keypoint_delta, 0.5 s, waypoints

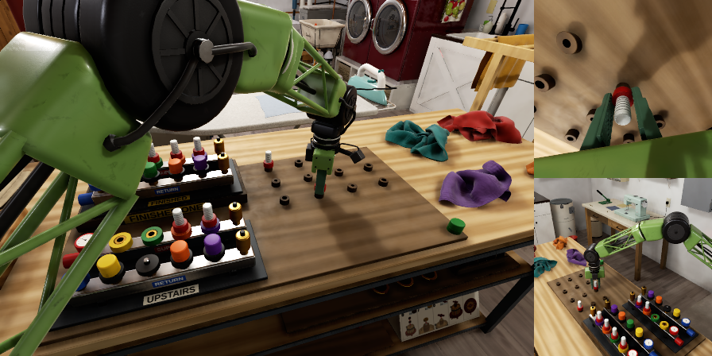R 141 471 598, 0 100 0, -25 0 -97, 29. Base. Camera 1367, 0 59 81, 100 0 0

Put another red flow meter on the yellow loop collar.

R433442468487500492507500508 B500500500
